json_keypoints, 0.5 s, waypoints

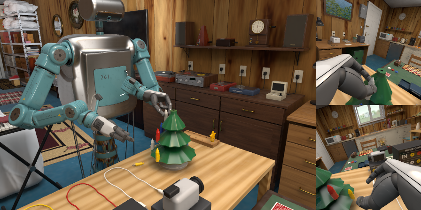R 478 -185 981, 30 76 -57, 93 -37 0, 25, tips 15 19 124, 15 75 126, 6 44 74. L 504 -7 1035, 73 -35 -58, -49 -87 -10, 2, tips 15 -35 124, 16 -60 125, 6 -45 63. Base. Camera 1116 -676 1345, -67 68 -29, 72 70 -2
{"right": {"points": [441.7, -277.1, 1049.1, 457.3, -177.1, 980.7, 499.0, -193.6, 980.7], "thumb": [15.1, 19.3, 124.4], "index": [15.0, 74.6, 125.6], "middle": [6.3, 43.5, 73.8]}, "left": {"points": [415.6, 34.8, 1104.9, 498.2, -16.4, 1033.6, 509.0, 2.7, 1035.8], "thumb": [15.4, -35.4, 124.0], "index": [15.7, -60.4, 125.1], "middle": [6.4, -44.7, 62.9]}, "base": [0.0, 0.0, 0.000]}

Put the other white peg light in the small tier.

{"right": {"points": [441.9, -276.9, 1049.3, 457.4, -177.2, 980.7, 498.8, -193.5, 980.8], "thumb": [15.0, 19.4, 124.4], "index": [15.4, 74.1, 125.7], "middle": [6.3, 43.6, 74.1]}, "left": {"points": [415.7, 34.8, 1105.0, 497.0, -18.6, 1033.4, 510.4, 5.1, 1036.1], "thumb": [15.4, -31.3, 124.3], "index": [15.5, -64.0, 125.4]}, "base": [0.3, -0.7, 0.000]}
